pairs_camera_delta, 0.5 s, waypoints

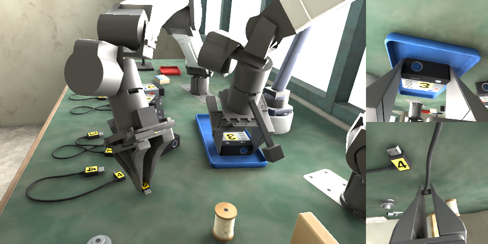R -69 103 449, 30 95 -2, 78 -23 58, 13. L 111 58 556, -6 65 76, -100 1 -9, 70. Camera 305, 3 -90 -43

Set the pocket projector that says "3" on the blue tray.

R: position x=-1 y=+4 z=+1 rotation rx=-0.2 ry=+0.0 rz=+0.0 grip=+17 | L: position x=-4 y=-1 z=+4 rotation rx=+1.1 ry=-0.3 rz=+1.1 grip=+5
